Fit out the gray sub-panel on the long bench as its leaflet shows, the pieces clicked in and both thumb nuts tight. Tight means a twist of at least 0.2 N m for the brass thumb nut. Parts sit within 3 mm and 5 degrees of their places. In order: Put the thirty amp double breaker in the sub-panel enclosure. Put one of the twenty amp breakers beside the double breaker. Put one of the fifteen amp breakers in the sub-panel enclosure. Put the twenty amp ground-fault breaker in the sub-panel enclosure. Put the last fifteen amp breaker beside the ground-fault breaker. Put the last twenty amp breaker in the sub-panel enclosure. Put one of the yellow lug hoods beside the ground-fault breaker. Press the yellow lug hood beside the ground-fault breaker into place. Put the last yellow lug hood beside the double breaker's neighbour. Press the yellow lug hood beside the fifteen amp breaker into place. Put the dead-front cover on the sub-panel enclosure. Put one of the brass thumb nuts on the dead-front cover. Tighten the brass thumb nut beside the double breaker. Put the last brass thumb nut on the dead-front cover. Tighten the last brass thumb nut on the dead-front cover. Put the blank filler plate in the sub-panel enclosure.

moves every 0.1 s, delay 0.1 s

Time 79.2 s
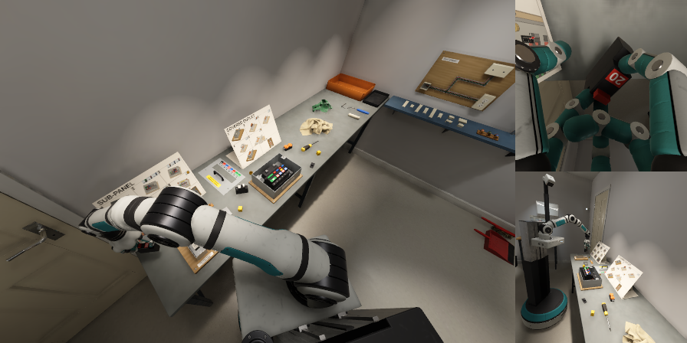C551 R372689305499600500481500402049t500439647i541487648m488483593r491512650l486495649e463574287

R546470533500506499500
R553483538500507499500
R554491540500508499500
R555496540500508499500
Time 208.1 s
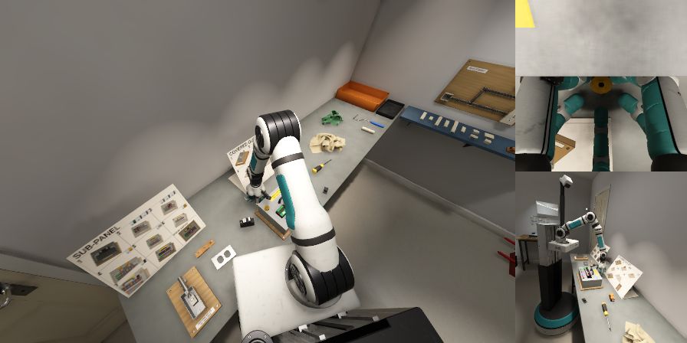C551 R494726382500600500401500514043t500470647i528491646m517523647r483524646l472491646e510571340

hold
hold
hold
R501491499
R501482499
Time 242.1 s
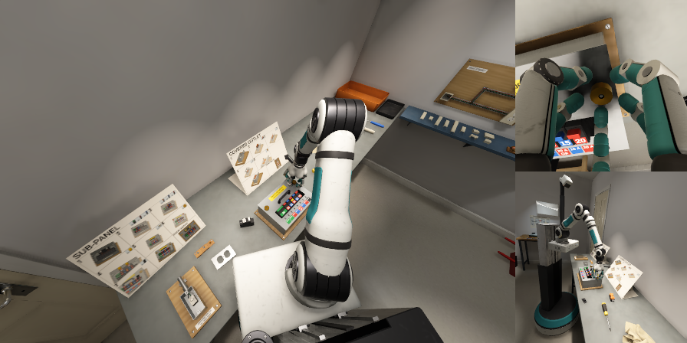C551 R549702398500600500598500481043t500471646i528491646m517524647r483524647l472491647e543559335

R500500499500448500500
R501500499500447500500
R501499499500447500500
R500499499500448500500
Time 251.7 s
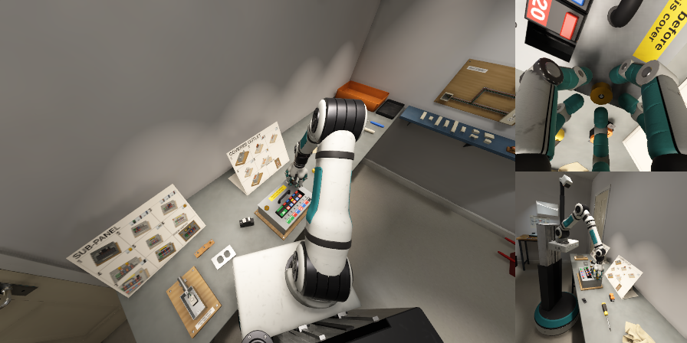C551 R550702398499600500450500587043t500471646i528491647m517523646r482524646l472491646e543559335

R500499499500447500500
R500499499501446500500
R501499499501446500500
R501499499500447499500
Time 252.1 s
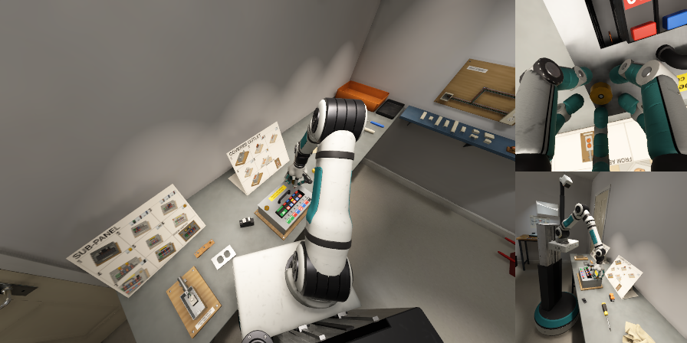C551 R549702398499600500403499525043t500471646i528491647m517523646r482524646l472491646e543559335

R500499499500448499500
R500499499500464500500
R500499499
hold
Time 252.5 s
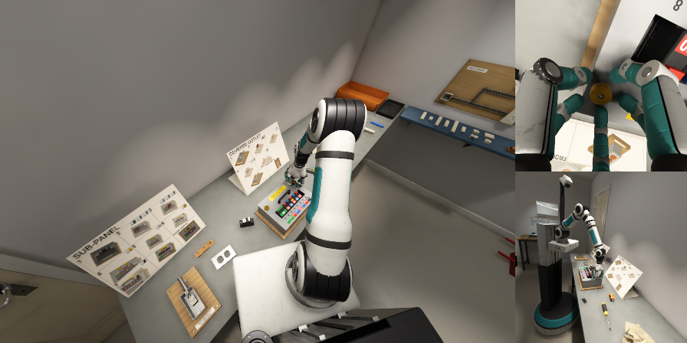C551 R550702398500600500403500475043t500471646i528491647m517523646r482524646l472491646e543559335

R500499499500500500500
hold
Ri499501500
R500499499501501500500t500504500i496502500m497497500r502497500l504501500
R500499499501503500500t500507500i493503500m495495500r504494500l507502500
R501500499500504500500t500510500i490503500m494492500r506492500l510503500
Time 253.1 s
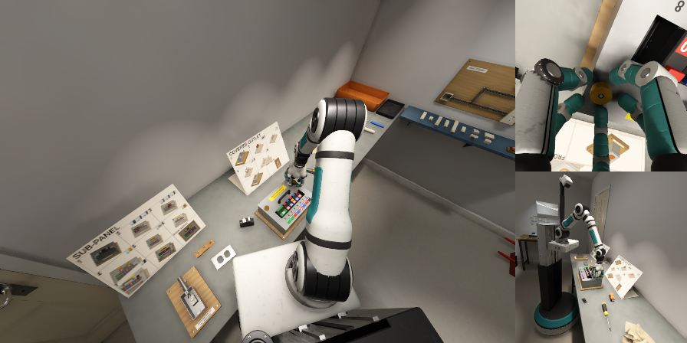C551 R549702398500600501403500476036t500474646i525492647m515521646r484522646l475492646e543559335

R501500499500506500500t500511500i489503500m493491500r507491500l511503500
R500499499500520500500t500504500i497501499m498496500r503496500l505501500
R500499499500539500500t500506497i489504494m494492495r506492495l510503495
R500499499500549501500t500514491i479507486m487483487r512483487l519506487
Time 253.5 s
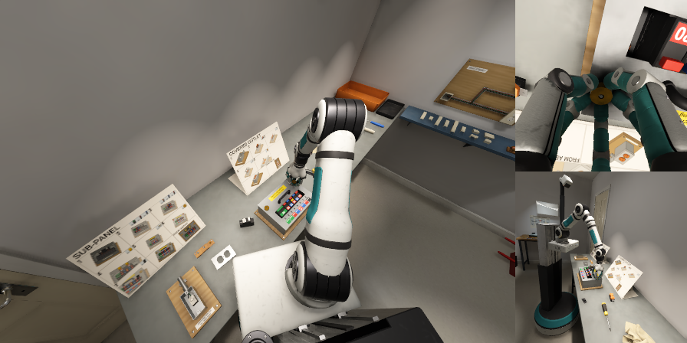C551 R549702398500600500400500507022t500481647i518494647m512515647r489516647l482494647e543559335

R500499499500552501500t500520487i472509480m483478480r516477480l526508481
R500498499500552500500t500519488i473509481m483479482r516478482
R500498499500552500500l524508483
R500498499500552500500
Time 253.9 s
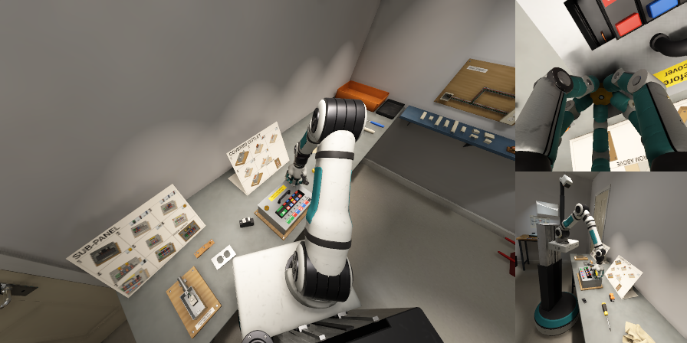C551 R549702397500600500433500574019t500483645i517495646m511514646r489514645l484495645e543559335

R500497499500553500500
R500497499500552500500
R500498499500552500500
R501497499500552500500
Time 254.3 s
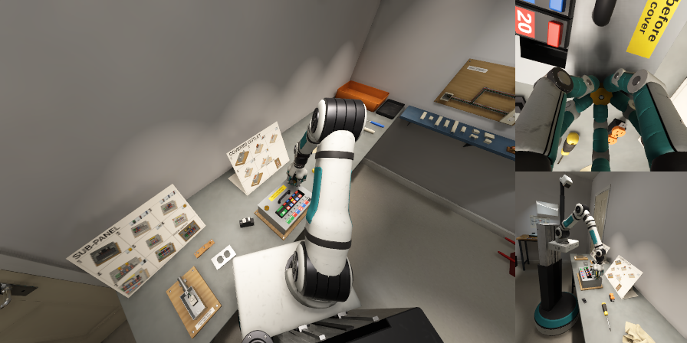C551 R549702397500600500504500600019t500483645i517495646m511514646r489514645l484495645e543559335

R501497500500553501500
R501497500500553501500
R501497499500552500500
R500497499500552499500
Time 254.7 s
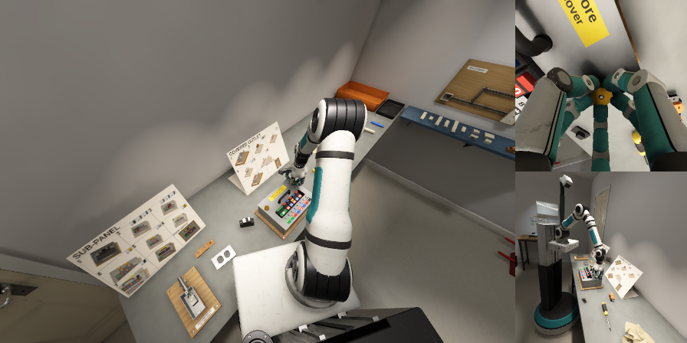C551 R549702397499600500573501569019t500483645i517495646m511514646r489514645l484495645e543559335

R500497499500552500500
R501497499500552500500i473507482m483480482r517480483l524507484
R501497499500552500500
R501497499500552500500t500517489i475507483m483481483r515481484l523506485
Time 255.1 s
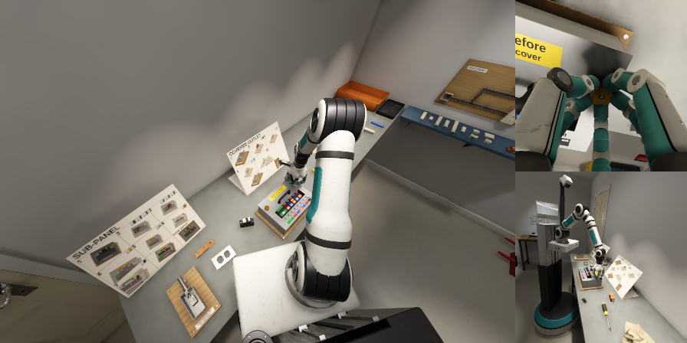C551 R549702397500600500600500499019t500483645i516493646m512513645r491515645l483497645e543559335

R501497499500546500500t500518488i475510482m480482482r514478483l525503483
R501497499500538500500i477513483m478484483r511477483l526499484
R501497499500528500500i478515483m477485483r510476483l527497483
R501497499500520500500
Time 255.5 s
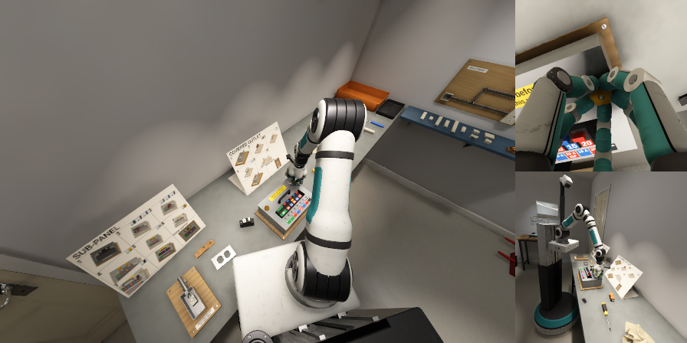C551 R549702397499600500584500445019t500483645i514490645m514511645r493517645l482499645e543559335

R501497499500511500500i478516483m476486483r509475483l527496483
Ri479517483l528495483
Rm475487483r508475483l528494483
hold
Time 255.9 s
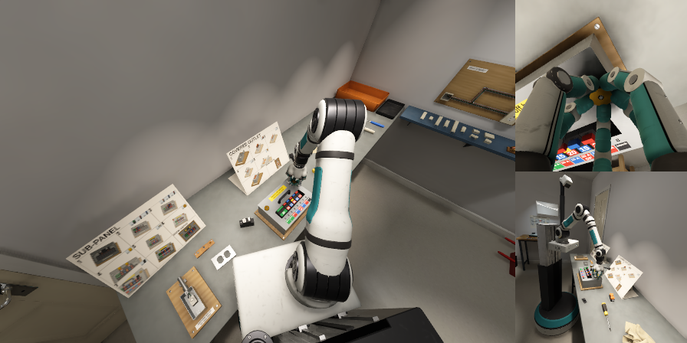C551 R550702398499600500578500438019t500483645i514491645m513511645r492516645l482498645e543559335

R500497499500502500500t501518489i479518483r508475483l528494483
R500497499500511500500
R500497498500520500500t501518489i479518483m475487483r509475483l529494482
R500497498500517500500
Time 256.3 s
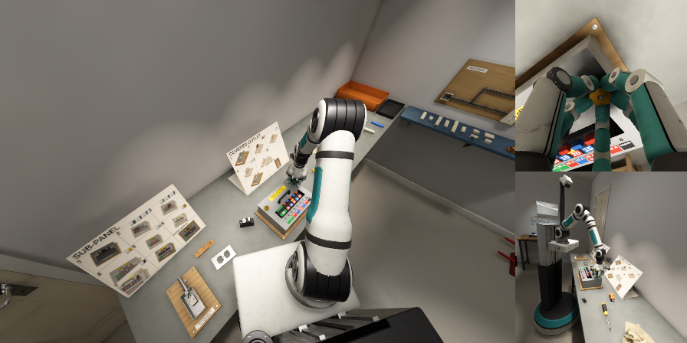C551 R549702398499600500569500428019t500483645i515492645m513512645r491515645l482497645e543559335

Rt501518489i479518483r508474483l529492482
Rt501518489m474488483
hold
R500498497500503500500t501517489i481516484m475486482r510473481l516512488
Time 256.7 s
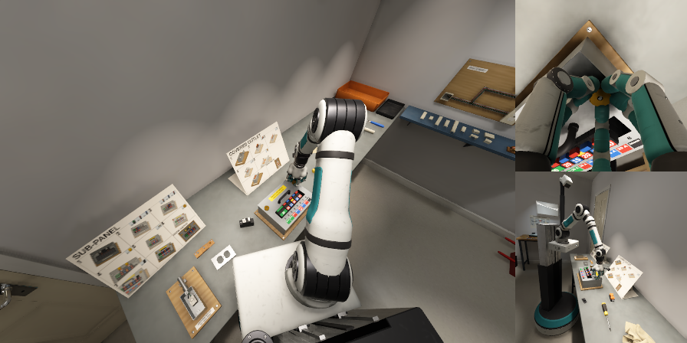C551 R550702398499600500565501424019t500484645i513495645m510513645r488516646l491483642e543559335

R499498496500511500500t501516489i483514486m477486482l515521486
R499498496500520500500i484513487m478485482r512472480
R499498495499517500500t500515491i484514487m477486483r511471480l518518486
R498498495i485511488l519517485
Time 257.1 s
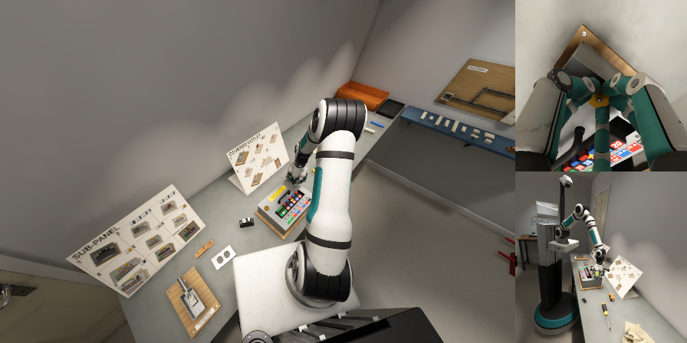C551 R550702398499600500549501413019t500485644i513500643m509513645r489518646l489485643e543559335

R497498495500502500500i485507490m478486483r510470480
R497499495500501500500t500515491i485505490m482485484l518520484
hold
Rt500512493i488504493m487486488r511475484l516515487
R497499495499499500500t500505497i496502497m494495496r504490495l506506496
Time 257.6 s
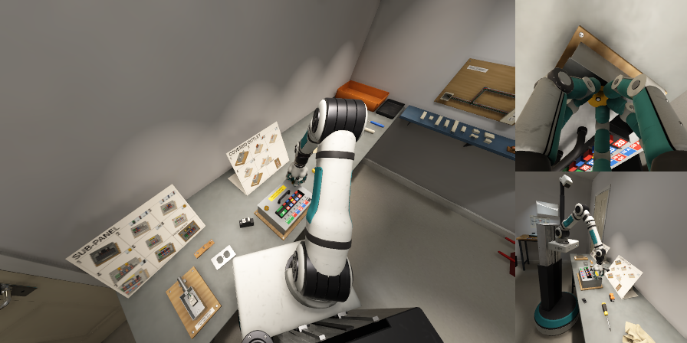C551 R550702398500600501548501412019t500485644i513501643m506515645r489518646l491485642e543559334

R497499495499497500500t500499500i500501500m500501500r499500500l499500500
R497499495500496500500i500500499r499500500
R498499496500496500500i500500499m499501500r499500500
R498500496499496500500t500500499m499500499r499500500l499501500
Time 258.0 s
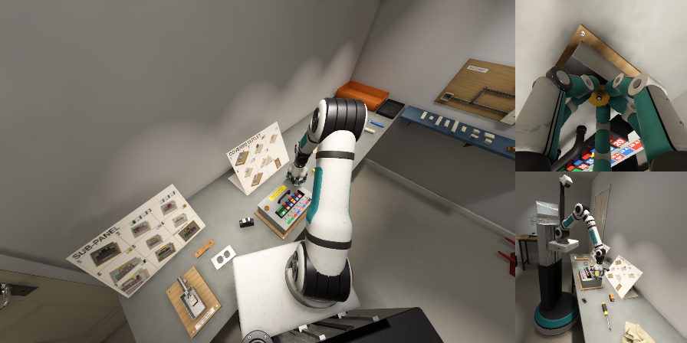C551 R550702398500600501552501414024t500482645i516500645m508517646r489519647l489483643e543559335

R498500497499494500500t500499499i500500499m500502499r498502500l498500500
R499500497500477500500t500494500i507497500m504506500r496505500l492501501
R499500497500458500500t500492501i511493500m508508500r495505500l489503502
R500500498500448500500t500492502i512491501m508505501r496503500l489506503
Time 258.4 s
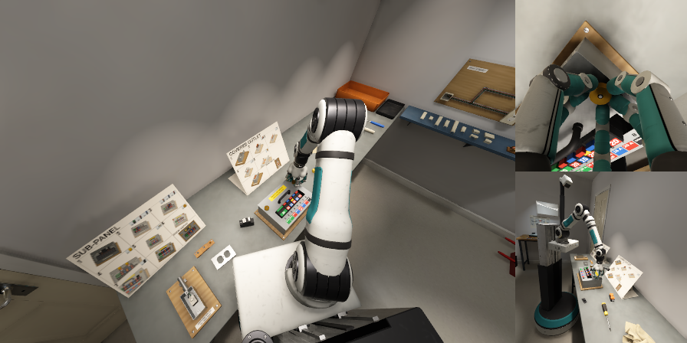C551 R550702398500600501570500429031t500478645i520498645m510520645r486522647l484484643e543559335

R500500499500446500500i507494502m505502501l492505502
R500499499500446500500t500497501i502497502r499500500l495504502
R500499499500448500500l497502501
R501499499500465500500
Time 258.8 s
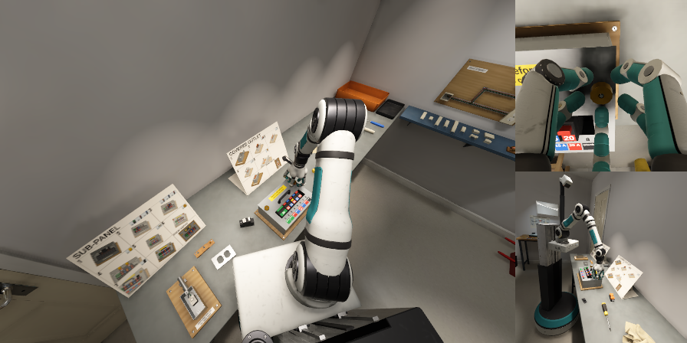C551 R549702398500600500600500500042t500471647i529491647m517524646r483524647l474490646e543559335

Rl499500500
R500499499500498500500l499500500
hold
hold
hold
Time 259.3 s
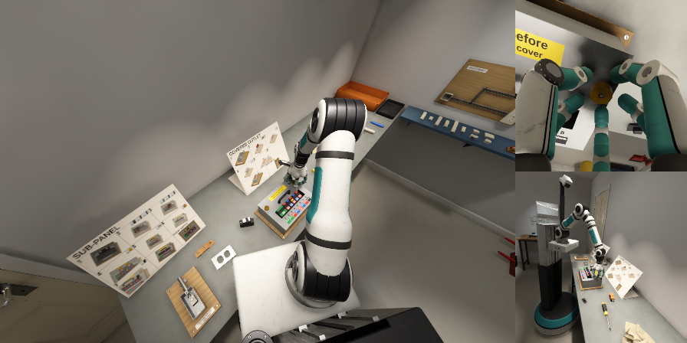C551 R549702398500600500598500521042t500471647i528491647m517524646r483524647l473491647e543559335

hold
R500500499
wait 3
R500499499500502500500t500503500i497501500m499498500r502497500l503501500
R500499499500503500500t500507500i493502500m497495500r504494500l506502500
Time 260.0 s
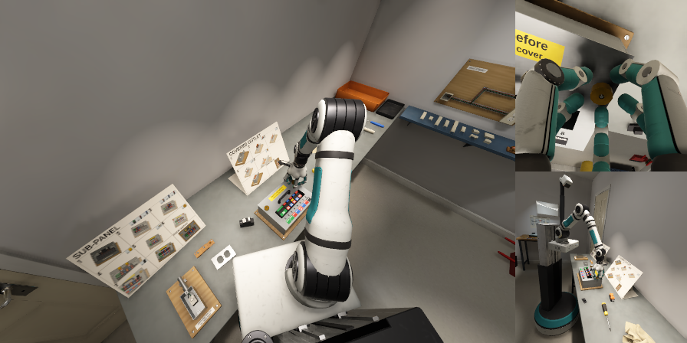C551 R549702398500600500598500520041t500472647i528491647m517524646r484523647l473491647e543559335

R501499500500504500500t500510500i491503500m495493500r506492500l509503500
R501500500500507500500t500511500i489504500m494491500r506491500l510504500
R500500499500522500500t500505500m494491500r503495500l510504500
R500499499500538500500t500500499i494502499m497496500r503495499l505502499
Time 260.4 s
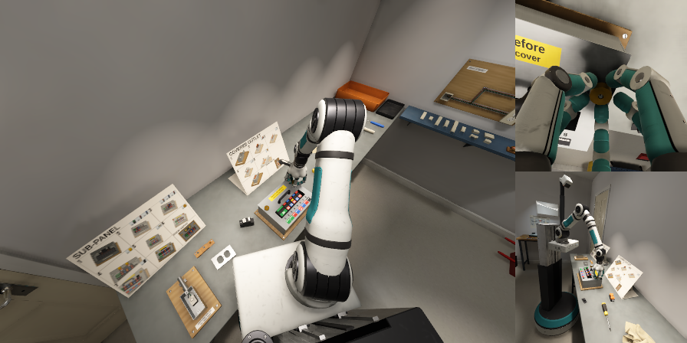C551 R549702398500600500600500504023t500481648i518494648m512516647r489517648l482494648e543559335

R500499499500545500500t500505498i494502497m497497498r503493497l505501497
R500500499500545500500t500512494i486505491m490490491r509486491l514502491
R500499499500536500500t500518491i479510485m485484485r513480485l523503485
R501499499501525500500t500518490i478513484m483482484r512477483l525502484
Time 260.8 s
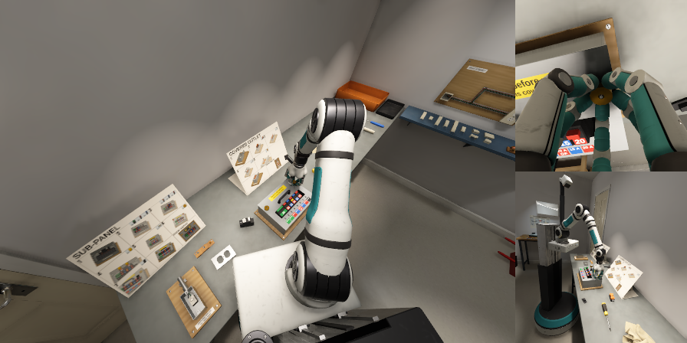C551 R549702398500600500586500450020t500483647i516491647m513514647r492517647l482497646e543559335

R501498499501514500500i479515485m481484485r509475484l524501486
Rr506474485l524499487
Ri481518486
Ri482519486m479486486r505473485l525498486
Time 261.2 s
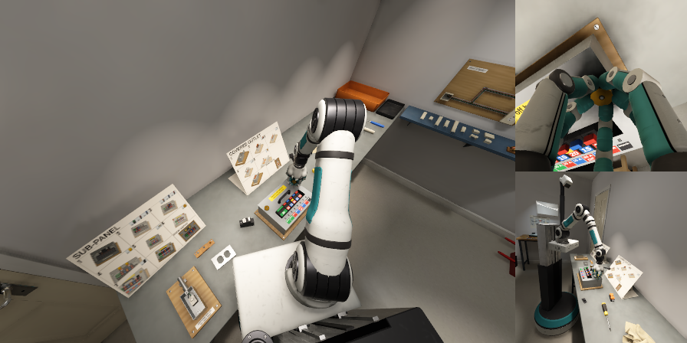C551 R549702398500600500577501436020t500483647i514490646m514512646r494518646l483497646e543559335

R501498499500502500500
R501498499500511500500i482521485m479487485r504472484l525497485
R500498498500520500500
R500498498500516500500i482520485m479488486r503471484l526496485
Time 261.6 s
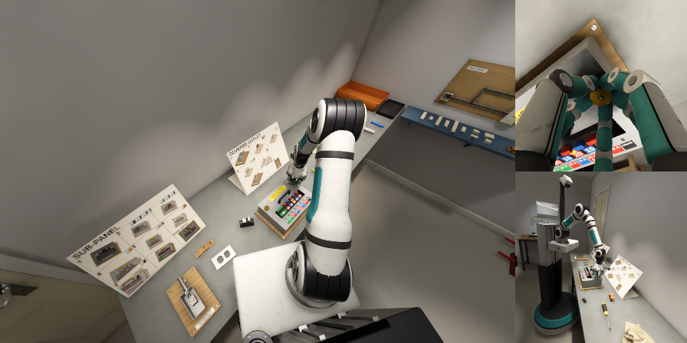C551 R549702398500600500567501426019t500483647i516495646m513511645r494517647l482497646e543559335

Ri481515485m479489487r502471484l527496484
hold
Rm478490486r503471483l528495484
R500499499500503500500m477490486r509475484l527494484
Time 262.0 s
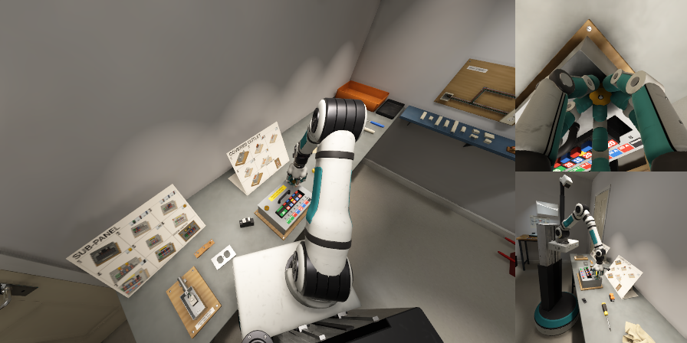C551 R549702398500600500564501423019t500483647i516495646m513512645r487513647l482497646e543559335

R500499499500513500500i480515485r511476484
R500498498500521500500m476491486r511477484l528494484
R499498499500517500500
hold
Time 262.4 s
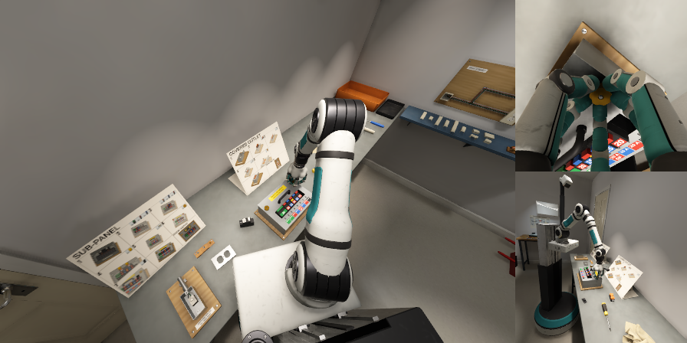C551 R549702398500600500547501412020t500484646i515495646m512512646r487516647l491484643e543559335

R499499497t501516490i483514486r512474483l514512490
Rt501515491i484512488m477489485l514519488
Rt501512494i488507492m484489489r511480488l513510491
R499499496500500500500t500504498i496503497m494497497r503492496l505504497
R499499496500498500500t500499500i501500500m499500500r500499500l501498500
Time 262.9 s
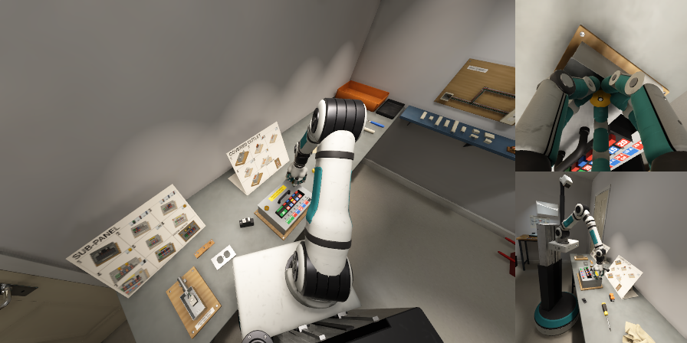C551 R549702398500600500547501412021t500484647i514494646m513512646r487517648l489486644e543559335

R499499496500497500500m500501500r499500500
R499499497500497500500t500500499i500501500m499501500r499500500l501499499
Rt500500499i500502499m499502499r498501499
Rt500498499i502501499m500503499r498502500l499499499
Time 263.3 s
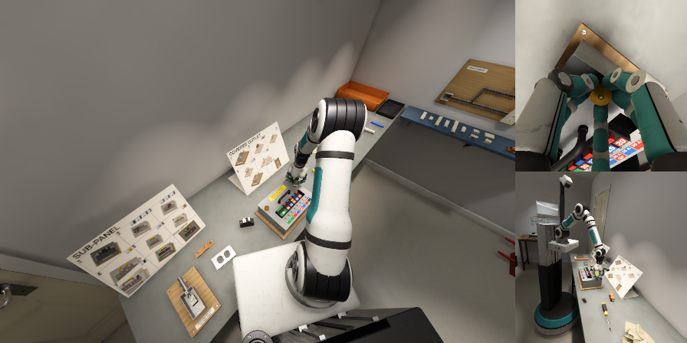C551 R549702398500600501550501413025t500481647i517493647m515514646r486517648l488484645e543559335

Rt500494500i507500499m502507500r497505500l494501501
Rt500491500i511498499m504511500r496507500l489500501
Rt500492500i511497499m504508500r497505499l488505501
Ri506498500m502504500l491506501
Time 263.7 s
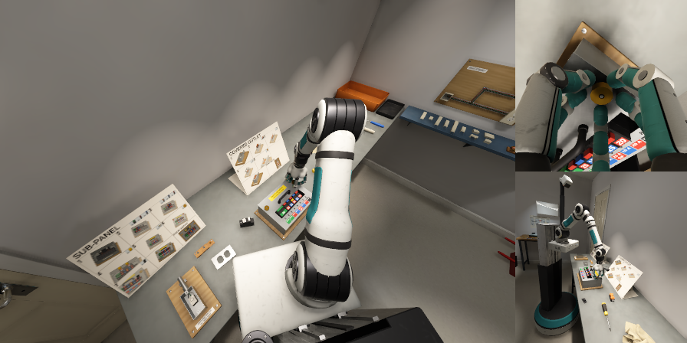C551 R549702398500600500550501413040t500473646i526492645m517523646r483523647l478485645e543559335

Rt500499500i501499501m499500501r500500499
R502492499500499500500t500497500i502499501m501502501r499502500l495502501
R504481499500498500500t500494500i505498501m503504501r497505500l493499501
R513480500500487500500m503504500
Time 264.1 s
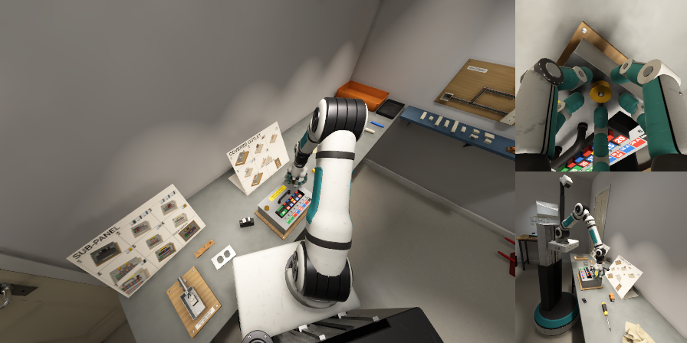C551 R550699397500600500551500414047t500469646i530490646m519525647r482525647l471490646e543557333

R527488501501470500500i503499500r498503500l496499500
R535496502501460501500l498500500
R535499502501456501500
R532499502501455500500
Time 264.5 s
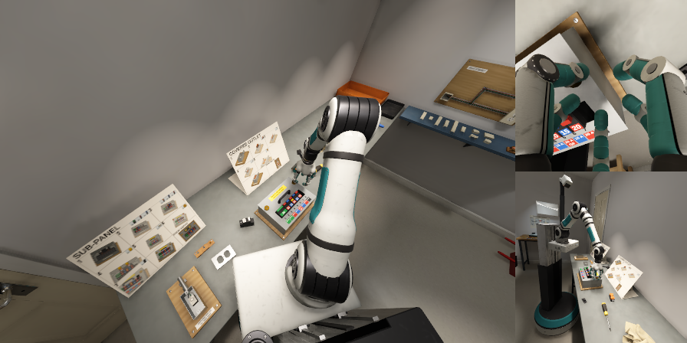C551 R562696399498600501587502451053t500465646i533489647m520528647r480528647l467489647e549557332

R529499501501455500500
R527499501501455500500
R526499501502456500500
R525499501502456500500
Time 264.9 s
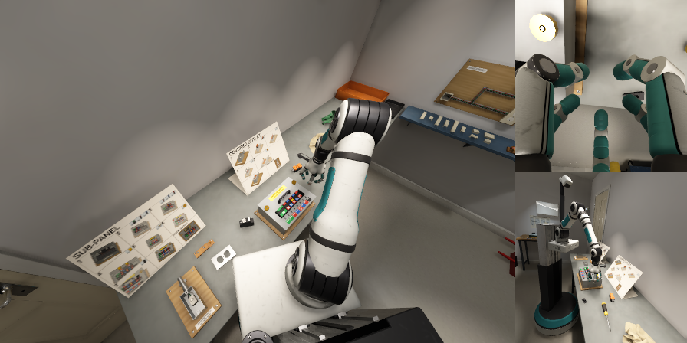C551 R576696400497600502597503523053t500465646i533489647m520528647r480528647l467489647e556559332

R525499501502455500500
R524500501502455500500
R525500501503455500500
R525501500503455500500
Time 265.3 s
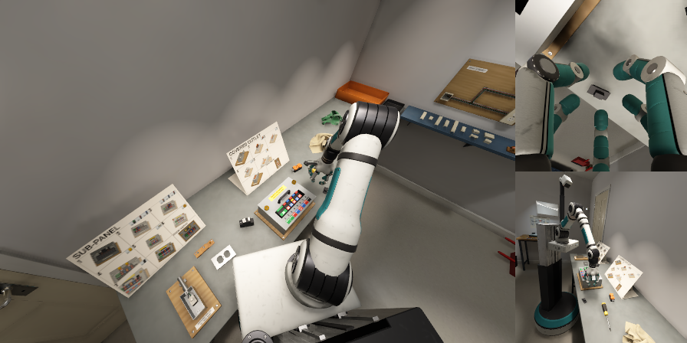C551 R585696401495600502568501573053t500465646i533489647m520528647r480528647l467489647e561561333

R525501501503455499500
R525503501503456499500
R525505501503456499500
R526507501503455499500
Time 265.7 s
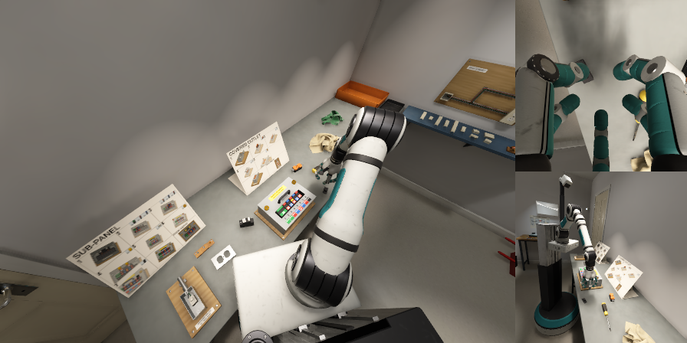C551 R596698402494600503510497599053t500465646i533489647m520528647r480528647l467489647e567565333

R525511501503455499500
R519519500504456499500
R511527499504457499500
R504531499503465499500
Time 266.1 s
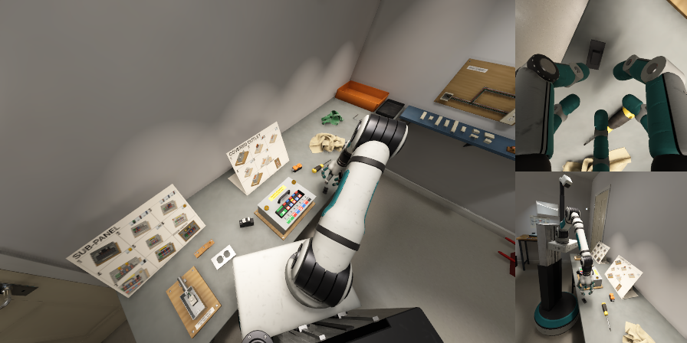C551 R604706403492600504447493585053t500465646i533489647m520528647r480528647l467489647e573573336

R500529499502478499500
R499520499501490500500
R499508499501496500500
hold
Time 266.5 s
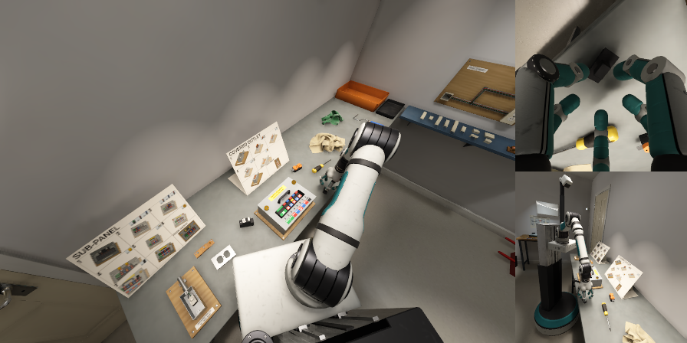C551 R604715403492600504430491571053t500465646i533489647m520528647r480528647l467489647e575579339

hold
hold
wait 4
Rt500486500m497496501r503496501l505502501
Rt500483502
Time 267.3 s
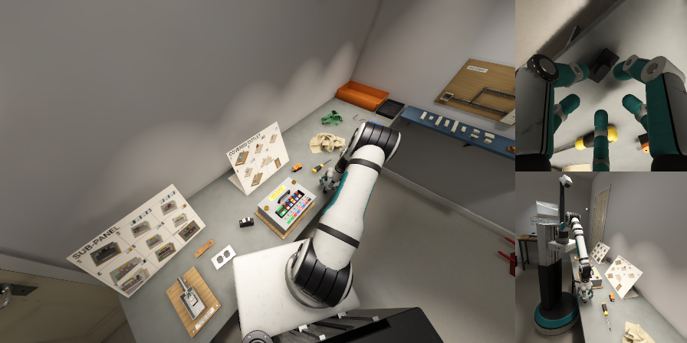C551 R604715403492600504430491571054t500465646i533489647m520528647r480528647l467489647e575578339

Rt500483501m493491496r503496501l505502501
Rt500483500m493491496r503496501l505502501
Rt500487499m493491495r503496501l505502501
Rm494491495r503496501l505502501
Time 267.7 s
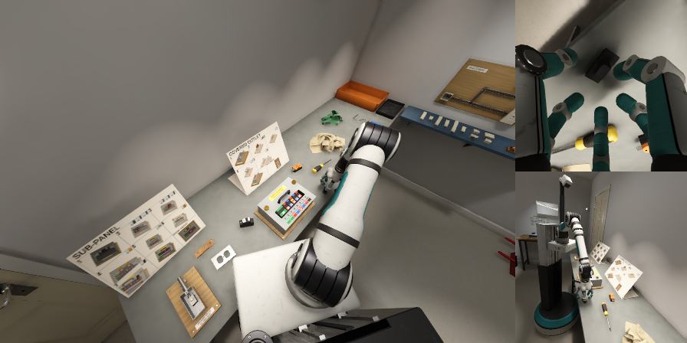C551 R604715403492600504430491571057t500442648i533489647m513519644r483523648l473491648e575578339

Rm494491494r503496500l505502500
Rm494491494r504495500l507502499
Rm494492493r504494499l508502498
Rm494492493r505494498l508502498
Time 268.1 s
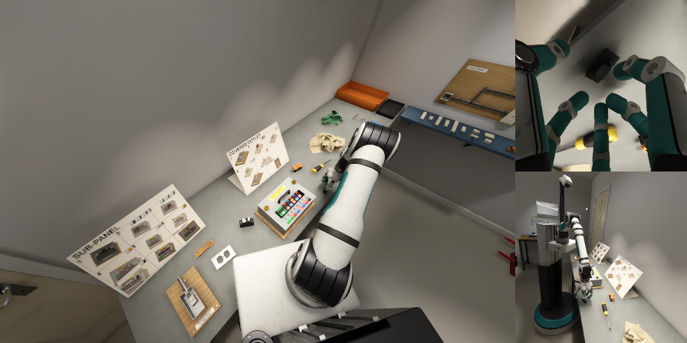C551 R604715403492600504430491571048t500437647i533489647m506508637r487518649l480494648e575578339

Rm494492493r504494498
Rm495493492l503501499
Rm495493492
Rm495493492
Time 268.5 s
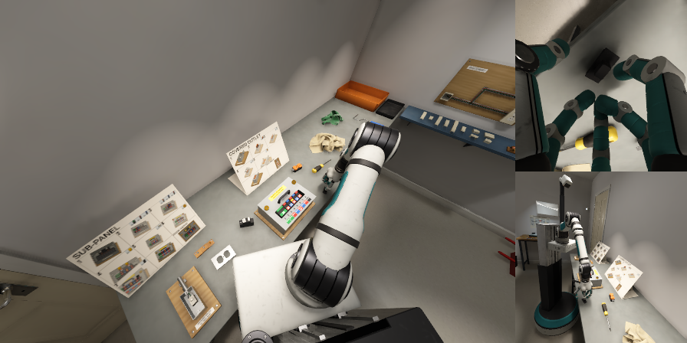C551 R604715403492600504430491571037t500437647i533489647m499499628r491512647l486495647e575578339

Rm495494491
Rm496494491
Rm496494491
Rm496495491
